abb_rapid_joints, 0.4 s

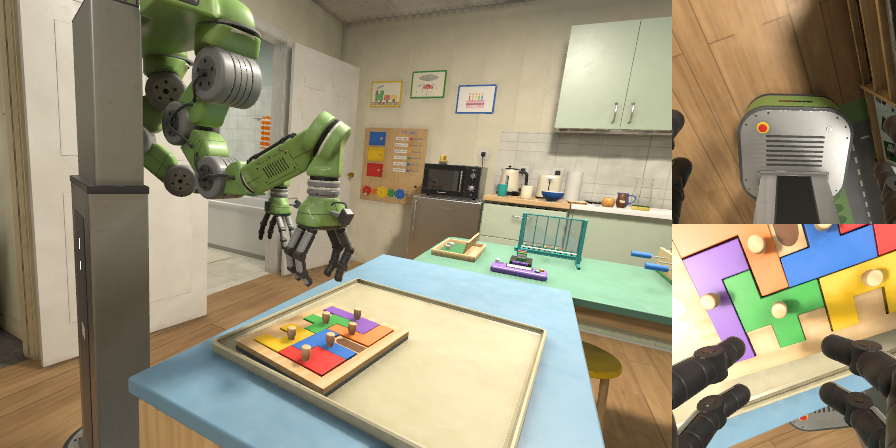R joints 77 -54 90 79 117 151 -133, 144 -479 116, 0 -1 -100, -99 12 0, 49, tips 19 -33 147, 18 33 147, -18 33 147, -18 -33 147. L joints -26 -34 71 72 126 140 -118, 384 51 47, 0 0 -100, 0 -100 0, 126, tips 18 74 147, 18 -74 147, -18 -74 147, -18 74 147. Torso joints 661. Base. Camera -288 -1004 331, 65 74 -17, 75 -65 7
T_ROB_R: MoveAbsJ [77.4,-53.7,89.6,78.8,117.4,150.9,-133.1], vmax, fine, tool0;
T_ROB_R: g_MoveTo 49.3;
T_ROB_R: Set_thumb [18.6,-32.7,146.7];
T_ROB_R: Set_index [18.4,32.6,146.6];
T_ROB_R: Set_middle [-18.4,32.7,146.7];
T_ROB_R: Set_ring [-18.4,-32.6,146.7];
T_ROB_L: MoveAbsJ [-25.7,-33.6,70.6,71.8,126.0,140.1,-118.3], vmax, fine, tool0;
T_ROB_L: g_MoveTo 126.1;
T_ROB_L: Set_thumb [18.4,74.0,146.6];
T_ROB_L: Set_index [18.4,-74.1,146.5];
T_ROB_L: Set_middle [-18.4,-74.1,146.5];
T_ROB_L: Set_ring [-18.4,74.1,146.5];
Set_torso [661.1];
Set_base [0.0,0.0,0.0];

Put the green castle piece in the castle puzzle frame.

T_ROB_R: MoveAbsJ [77.3,-61.3,91.0,88.1,108.4,161.1,-141.9], vmax, fine, tool0;
T_ROB_R: g_MoveTo 50.2;
T_ROB_R: Set_thumb [18.6,-32.9,146.5];
T_ROB_R: Set_index [18.4,33.1,146.5];
T_ROB_R: Set_middle [-18.4,33.3,146.7];
T_ROB_R: Set_ring [-18.4,-33.5,146.6];
T_ROB_L: MoveAbsJ [-25.7,-33.4,70.1,72.0,126.4,139.6,-117.9], vmax, fine, tool0;
Set_torso [663.2];
